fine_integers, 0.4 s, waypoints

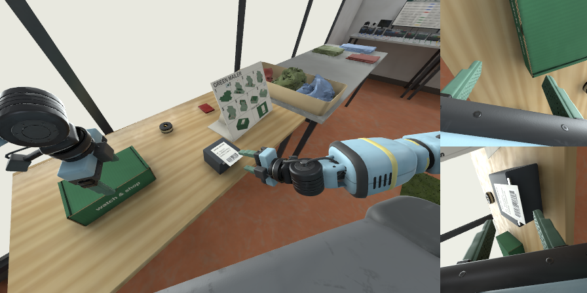R 481 -197 114, 77 40 -49, -44 -23 -87, 57. L 480 204 192, 17 0 -99, 99 1 17, 90. Base. Head -15 46. Camera 185 -21 529, 67 -19 -72, -27 -96 0
48118,-19730,11434,-18440,11206,-6545,5723,48004,20393,19232,21220,21442,1840,9026,0,0,0,-2691,7993

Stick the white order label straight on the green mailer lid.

50492,-18654,9169,-18480,11121,-6510,4814,47985,20389,19239,21220,21443,1841,9026,7,10,-1,-2686,7992
